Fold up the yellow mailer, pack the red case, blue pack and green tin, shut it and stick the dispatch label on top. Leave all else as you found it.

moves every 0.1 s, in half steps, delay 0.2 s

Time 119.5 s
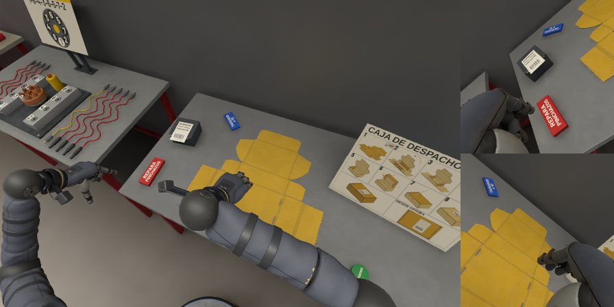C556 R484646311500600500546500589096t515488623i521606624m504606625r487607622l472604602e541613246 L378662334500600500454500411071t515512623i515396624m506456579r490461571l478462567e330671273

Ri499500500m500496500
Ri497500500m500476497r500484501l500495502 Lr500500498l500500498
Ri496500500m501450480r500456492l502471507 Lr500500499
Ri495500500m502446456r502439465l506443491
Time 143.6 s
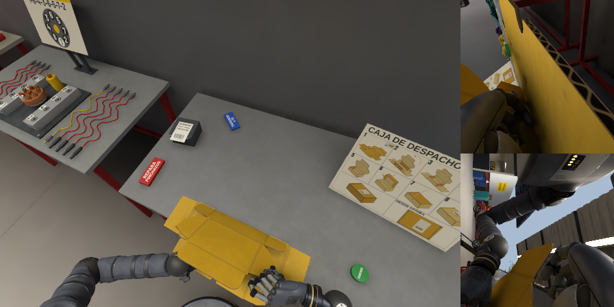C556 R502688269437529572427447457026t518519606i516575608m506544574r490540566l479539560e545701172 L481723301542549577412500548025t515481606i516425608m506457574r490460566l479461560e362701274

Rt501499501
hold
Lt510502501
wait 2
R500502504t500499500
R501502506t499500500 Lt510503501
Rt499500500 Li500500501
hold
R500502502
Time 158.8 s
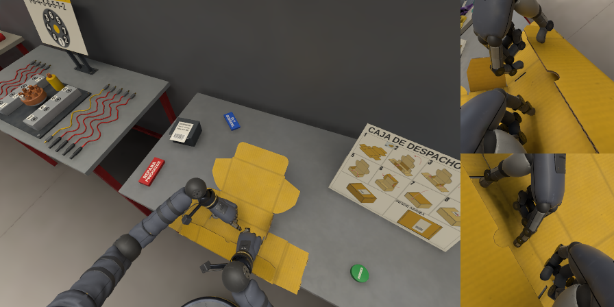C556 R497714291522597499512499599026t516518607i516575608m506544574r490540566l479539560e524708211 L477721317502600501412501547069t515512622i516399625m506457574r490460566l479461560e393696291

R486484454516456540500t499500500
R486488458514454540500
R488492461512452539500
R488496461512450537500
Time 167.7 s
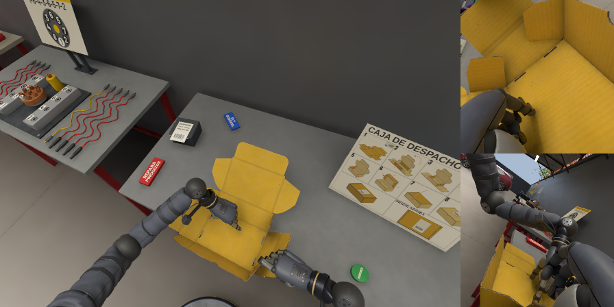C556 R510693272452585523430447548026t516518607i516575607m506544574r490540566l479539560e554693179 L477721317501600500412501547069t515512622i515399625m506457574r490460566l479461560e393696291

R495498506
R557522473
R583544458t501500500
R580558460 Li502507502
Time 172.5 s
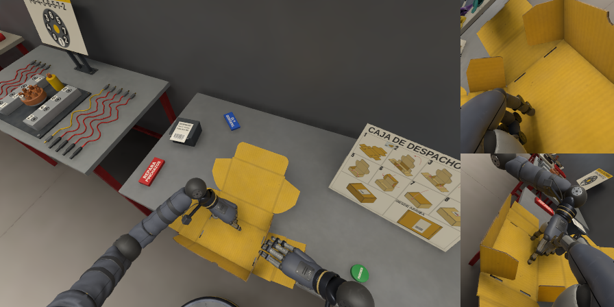C556 R522692272485597520421476557096t515464606i521629607m504630608r487631604l469625583e562683181 L477721317501600500412501547069t515512622i515399625m506457574r490460566l479461560e393696291

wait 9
R462500536499494488500t500505505i500494506m500494506r500493506l502495506
R427500571496488478500t500512510i500489510m500488510r500488510l503490511
R411498588495486473500i500489509m500488509r500488509
R418500582497488474500t500509506i500486509m500487509r500488508l501490509 L494522499
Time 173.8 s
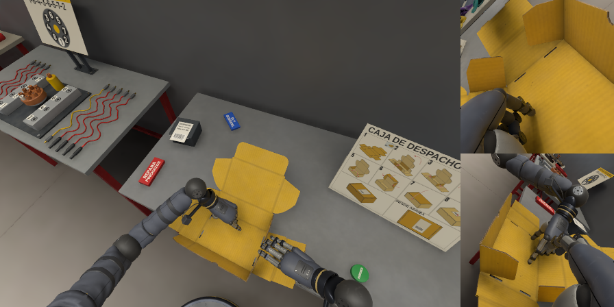C556 R520692274487597519420478556096t515465607i521628608m504629610r487629606l470624585e562684185 L477721317502600500412501547068t516511622i515400625m506457574r490460566l479461560e393696291

R431504566498490478500t500506503i500486508m500488507r500489507l500489509 L494504499
R445508549498494484500t500504502i500488507m500488506r500489506l500489508 L490486499500502502500t500488504i501512503
R461512532499496492500t500504502i500489504m500488503r500489504l500491506 L471468507505508494500t499484500i500513497
R472516517t500505503i500489502m500489501r500490502l500491505 L448456515512516485500t498484494i499507495
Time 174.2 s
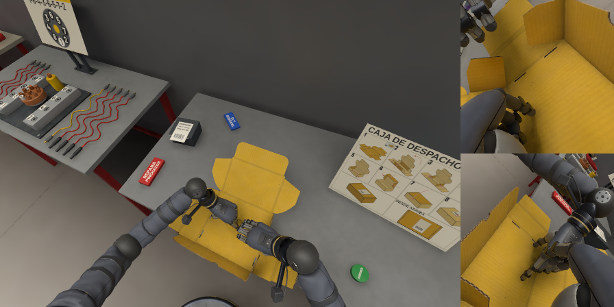C556 R504692290503599516413495549096t515476617i521614619m504615621r487615616l472613596e555683213 L477721317501600500412501547068t516511622i515400625m506457574r490460566l479461560e393696291

R479518510t500508504m500494500r500493501 L432458519516526475500i499502492
R479520508502500500500t500509504m500496500r500495500l500498501 L425464523521534466500t499492486i500508483
R483522510t500511503r500497500l500499501 L425470531524538462500t500490487i500510486
R483522508t500502500i500499500 L428476537524540462500t500493496i500504499l500500499
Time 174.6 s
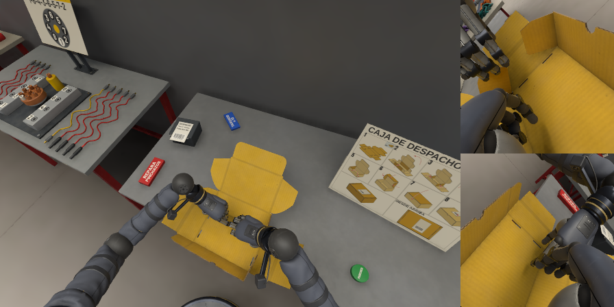C556 R496696296508599515411500547096t515484621i521597625m504599625r487600622l472599605e551683220 L467713320512599506418506557041t516491619i516414622m506457574r490460566l479461560e384695292

R485528507t500510503i499495501m500496501 L443492551522542460500t500487495i501509499m500500497r500500497l500500498
R487536507t500504500i499500500m500499500 L458512564520542460500t500500499i500500499m501500500r499500500l500501500
R491548505t500504500i500502500m500501500 L476532578516540463500t500497499i501505496m500500499r500500499l500500499
R494560503m500502500 L492544584513538465500t500504498i500497497m500500502r500500501l500500501
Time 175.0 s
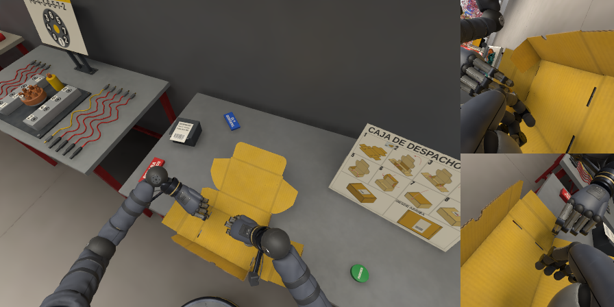C556 R493700298508598515412500547090t515492624i521596625m504597625r487598622l472597606e548685221 L454708327539591515438514577028t516482610i515423613m506457574r490460566l479461559e371693290

R496568502 L503544573511534471500t500502498r500500501
R498570500 L504536557508526479500m500500501
R500562500 L505524533505516488500t500501500
R502550500 L503514512505506494500
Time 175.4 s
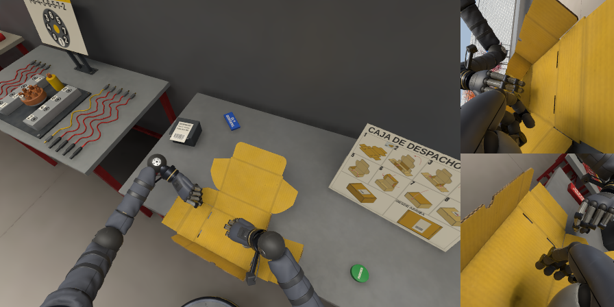C556 R491711299508598515412500547085t515497624i521597625m504597625r487598622l472596607e546690218 L451714343566575508468518593023t516480607i516427608m506457574r490460565l479461559e380689297

R500528498 L502510500
R502526496 L500508498
Rt502501501i502500500 L504510498
Rt503501501i502500500 L504508498
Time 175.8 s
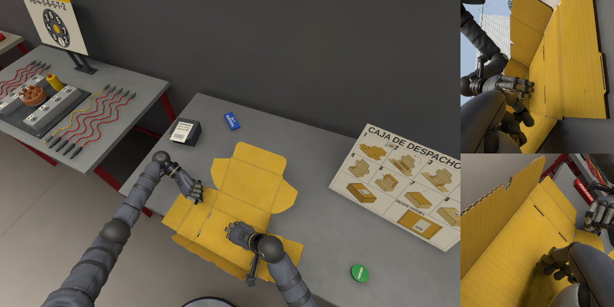C556 R490721299507598517412498547086t514496624i520597625m504597625r487598622l472596607e545693215 L452718348573568503479517596026t516481606i516425607m506457574r490460566l479461560e386685300

L504508498
Rt503502501i502500500 L502506498
Rt504502501 L502506500
Ri503500501
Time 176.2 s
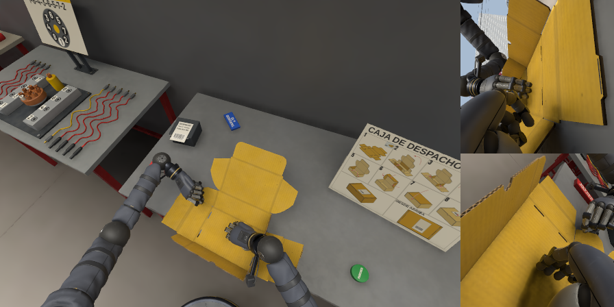C556 R490721299507598517412498547086t513496624i520597625m504597625r487598622l472596607e545693215 L452719347573568504479517596026t516481607i516425607m506457574r490460566l479461560e386687299

L502502502
Rt504502500
R502526498t502502501i502499500 L502502502
Rt502508501i501495500m500498500 L515502493
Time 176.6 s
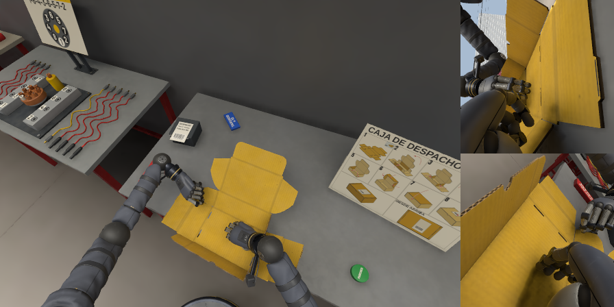C556 R490721299507598517412498547085t514496625i520596626m504597625r487598622l472596607e545693215 L453720347573568504479517596026t516481607i516425607m506457574r490460566l479461560e386687299

Rt501514502i500492501m500496500 L532502481498502500500
Rt502516502m500496500 L531492475498500500500
Rt502514501i501493501 L515480473500496500500
Rt502511501i501494501m499500500 L503472472500492498500
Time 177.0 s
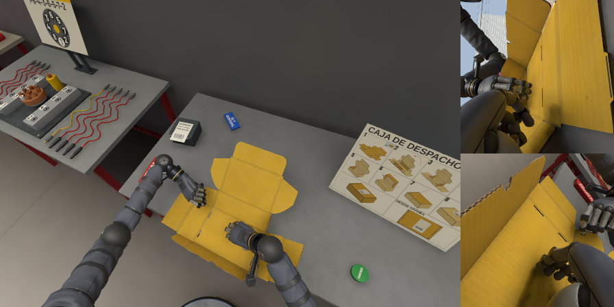C556 R490721299507598517412498547085t513496625i520596625m504595625r487598622l472596607e545693215 L456720344573568503479517596026t516481607i516425607m506457574r490460566l479461560e386688298

Rt502508501i501495501m500501500 L501468470500488496500
Rt502506501i501496501m500502500 L508468465500488498500
Rt502505501i501498501 L516472461500488498500
Rt502504501m500502500 L524480460498488498500
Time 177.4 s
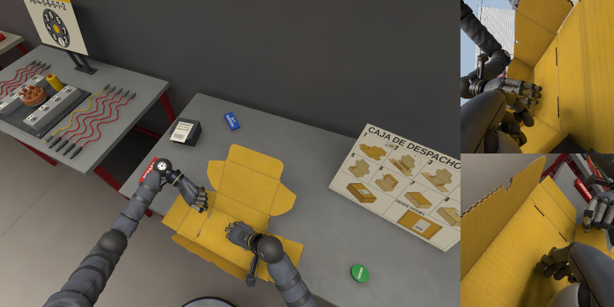C556 R490721299507598517412499547083t513497625i520596625m504593625r487598622l472596607e545693215 L457714338573567508474517595026t516482607i516425607m506457574r490460566l479461560e381693293

Rt502503500 L532486463498486498500
L540494466494486497500
Rt502507501i501497500m500499500 L543500470490484497500t499499499
Rt502506501i502498500 L548508481484480498500
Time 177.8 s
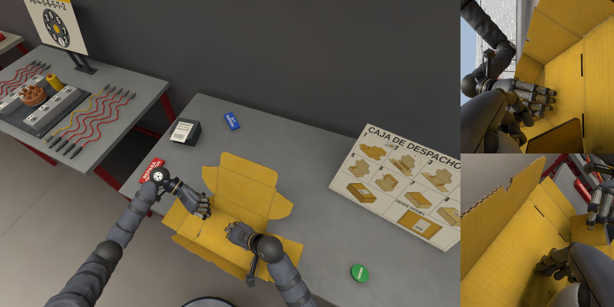C556 R490721299507598517412498547084t513497625i519596626m504595625r487598622l472596607e545693215 L461709330573567514466517593026t517482607i516425607m506457574r490460566l479461560e377698286

Rt502504501m501500500 L551512491478474500500
Ri502499501m500501500 L552516501470468499500t500499500
Rt502503501 L549520509466466501500
Rt502502501i501499500 L546524519464466502500
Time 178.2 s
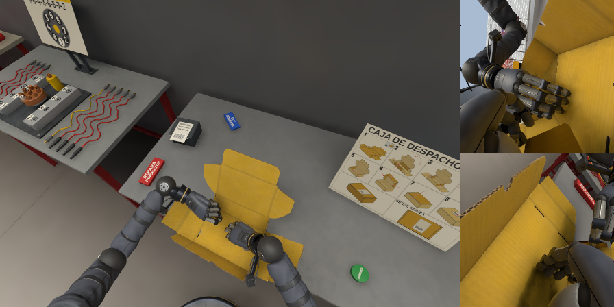C556 R490721299507598517412498547084t513497624i519596625m504595625r487598622l472596607e545693215 L471709325571568519452528583026t516481606i516425607m506457574r490460566l479461560e380703281

L540526522468470503500
Rt502504501 L511510511492492499500
L478488494520518496500t500501500
L459478490536532498500
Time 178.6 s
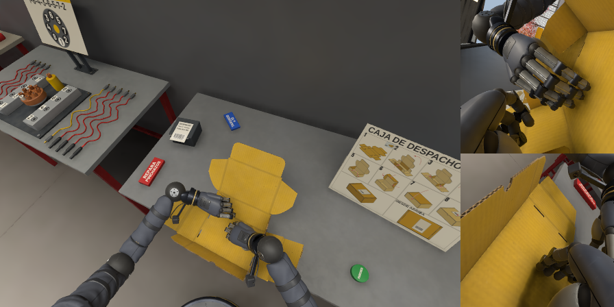C556 R490721299507598517412498547084t513497624i519596625m504596625r487598622l472596607e545693215 L481714327565574517433545559025t516481606i516425607m506457574r490460566l479461560e386706278

Rt502503501 L452482495538538500500
Rt502503500 L449486507534538501500
L444488517528534501500
L444484517514518503500
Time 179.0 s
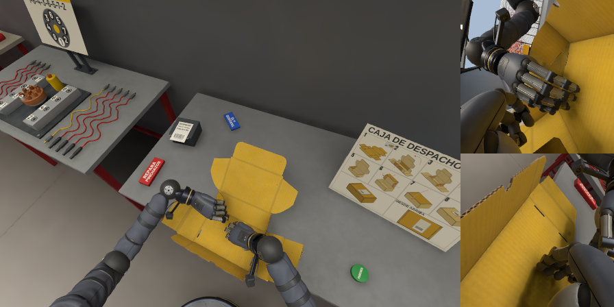C556 R490721299508598517412499547084t513497625i519596625m504596625r487598622l472596607e544693215 L474710325570569520447531579026t516481606i516425607m506457574r490460566l479461560e381704280

L447478509497498508500
Rt502503501 L450478495484482517500
Rt502502501 L455482486476472524500
L458484476469464529500
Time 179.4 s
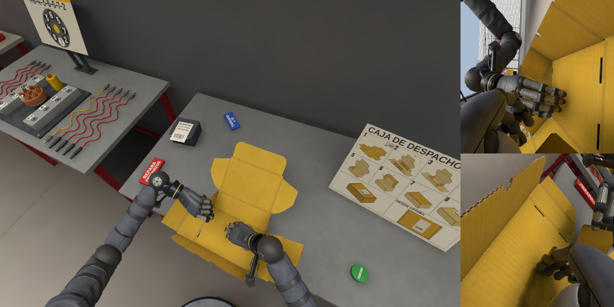C556 R490721299507598517412499547084t513497624i519596625m504596625r487598622l472596607e545693215 L462706327571568518458521588026t516482606i516425607m506457574r490460566l479461560e374699284

Ri502500501 L461486470465460533500
L463490468464458535500e459490488
Rt502501500 L463490470462456534500
Rt502503500i502499500 L463492468463456531500
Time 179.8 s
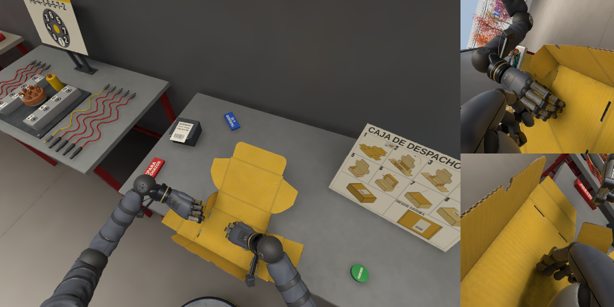C556 R490721299507598517412499547084t513497624i519596625m504596625r487598622l472596607e545693215 L451702322550585517433526569026t516482606i516425607m506457574r490460566l479461560e364697281

Rt502505501i501498500 L463498464463456527500
Rt502504501 L466508456462454520500
Rt502503501i501499500 L467516449460450514500
L468524441461450508500e453512425
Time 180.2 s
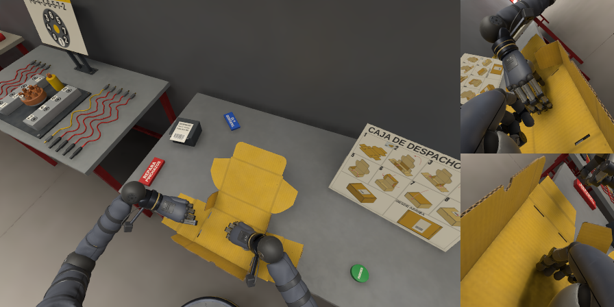C556 R490721299507598517412498547084t513497624i520596625m504596625r487598622l472596607e545693215 L442701314525597505409522536026t516482606i516425607m506457574r490460566l479461560e355694279

Rt502502501 L470530439464450502500e457516407
L479536450470456501500e469516410
Ri502500501 L487542469476464502500
L503548494484476500500
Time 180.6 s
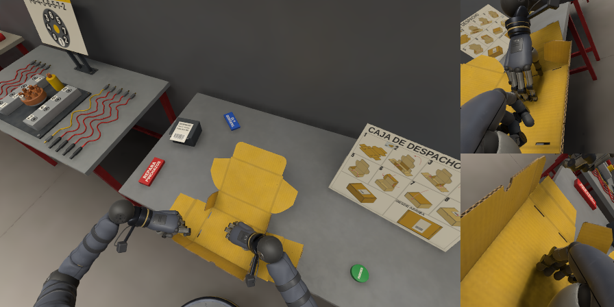C556 R490721299507598517412499547084t513497624i519596625m504596625r487598622l472596607e545693215 L435705302520597488402520500026t516482606i516425607m506457574r490460566l479461560e345696263

Rt502504501i502499501 L513550513492488501500
Rt502507501i502497501m500499500 L512536517
Rt502512501i501494501m500498500
Rt502514501i501493501m500497500 L504504504500500500500
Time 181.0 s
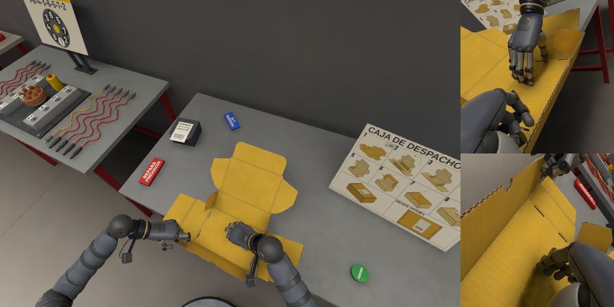C556 R490721299507598517412498547084t513497625i519596626m504596625r487598622l472596607e545693215 L434715296524595478405518474026t516482606i516425607m506457574r490460566l479461560e344699253

L502502502
Rt502511501i501494501m500499500
Rt502508501i501496501m500501500
Rt502505501i501497500m500502500
